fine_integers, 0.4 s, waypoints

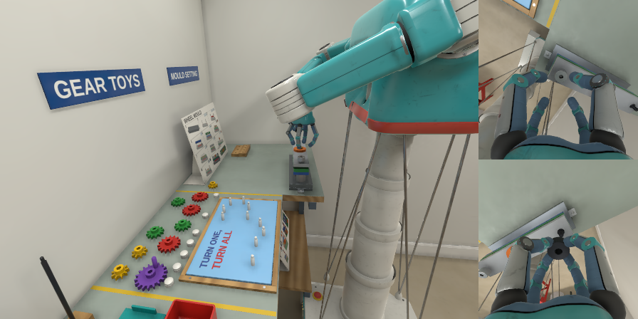R 283 -340 181, 0 0 -100, -95 -31 0, 25, tips 0 -19 123, 20 0 123, 0 20 123, -19 0 123. L 272 -88 191, 1 0 -100, 96 -28 1, 49, tips 0 31 123, 31 0 123, 0 -31 123, -31 0 123. Base. Camera 294 774 477, 24 -90 -37, -97 -23 -7
28317,-33965,18115,25391,-18449,-20,2541,0,-1904,12264,1968,0,12257,0,1977,12318,-1921,0,12261,27213,-8808,19064,25065,18812,84,4898,0,3141,12328,3107,0,12303,0,-3097,12270,-3102,0,12293,0,0,0

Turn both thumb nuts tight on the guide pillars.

28592,-33785,18162,25377,-18438,-25,1071,0,83,11150,-724,0,10565,0,-971,10497,770,0,10563,27297,-8643,18973,25063,18811,62,4906,0,3110,12323,3098,0,12298,0,-3107,12265,-3113,0,12287,-60,66,-119
